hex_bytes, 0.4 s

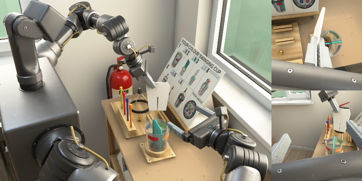R 149 580 785, -56 7 83, 82 -14 56, 110. L 60 651 1112, 55 84 -3, -5 0 -100, 2. Base. Camera 947, -1 52 85, 100 2 0

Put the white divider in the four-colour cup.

8008008008008008000007C6ADB8419BE7FD553FF6800800800
